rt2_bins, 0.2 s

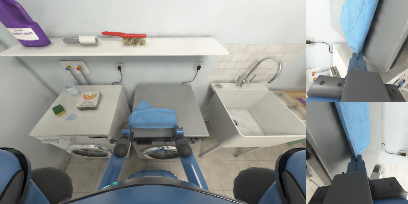R 439 -167 43, 85 0 -52, 52 -1 85, 5. L 439 169 44, 85 -1 -53, -53 1 -85, 4. Base. Camera 106 0 741, 63 0 -77, 0 -100 0

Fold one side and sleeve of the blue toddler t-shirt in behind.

0 115 128 118 128 131 128 237 116 128 118 128 129 128 237 128 128 128
